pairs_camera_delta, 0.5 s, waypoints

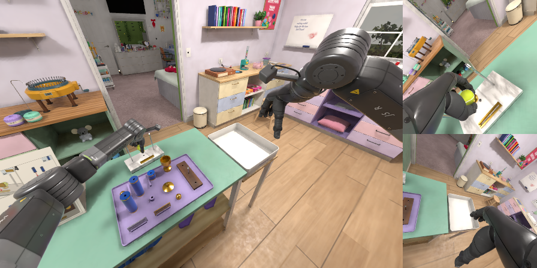R 213 -34 438, 0 79 61, 1 -61 79, 96, tips 15 -12 123, 21 106 124, 4 106 125, -13 107 122, -28 104 102. L -334 85 781, -5 83 55, 50 50 -70, 18, tips 15 -29 124, 24 -63 125, 7 -63 125, -10 -41 64, -22 -39 58. Base. Head 0 37. Camera 620, 0 -79 -61

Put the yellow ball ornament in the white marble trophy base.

R: position x=+0 y=+0 z=+0 rotation rx=-0.1 ry=+0.0 rz=+0.0 | L: position x=+1 y=+10 z=+7 rotation rx=-4.3 ry=-2.4 rz=+2.7 grip=-1 thumb thumb_x=+0 thumb_y=-1 thumb_z=+0 index index_x=+0 index_y=+1 index_z=+0 middle middle_x=+0 middle_y=+1 middle_z=-1 ring ring_x=+0 ring_y=+0 ring_z=+0 little little_x=+1 little_y=+0 little_z=+0 | base forward=+0 left=+0 turn_left=+0.0
